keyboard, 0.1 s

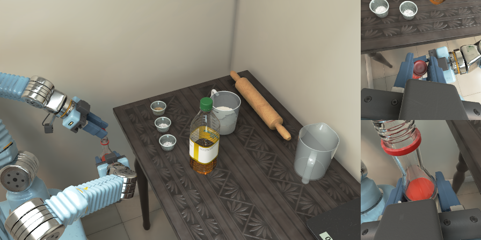R -245 1027 934, -37 43 82, 91 0 41, 50. L -241 882 922, 71 71 5, 8 0 -100, 26. Camera 1792, 0 67 74, 100 0 0

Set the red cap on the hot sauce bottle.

R> x10 L> x26
